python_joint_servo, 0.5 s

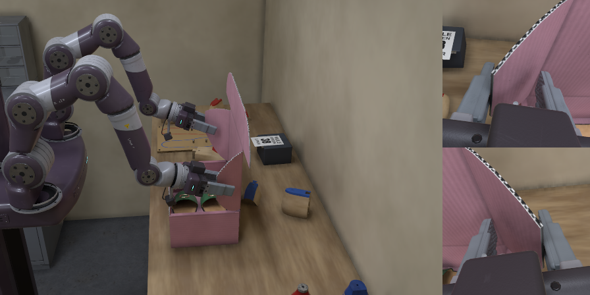R joints 4 12 43 109 -13 -55 4, 560 -178 232, 93 13 -33, 14 -99 0, 50. L joints 6 12 42 110 -18 -54 5, 558 190 233, 93 -14 -34, -15 -99 0, 50. Torso joints 715. Base. Camera 421 -1293 949, 10 88 -47, 99 -11 0
right.servo_j([0.064, 0.203, 0.743, 1.910, -0.235, -0.953, 0.065])
right.gripper.move(0.050)
left.servo_j([0.112, 0.206, 0.731, 1.916, -0.307, -0.947, 0.091])
left.gripper.move(0.050)
torso.move(0.715)
base.move(0.000, 0.000, 0.000)

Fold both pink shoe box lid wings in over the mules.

right.servo_j([-0.029, 0.167, 0.761, 1.951, -0.061, -0.966, 0.016])
left.servo_j([0.025, 0.168, 0.751, 1.955, -0.135, -0.957, 0.037])
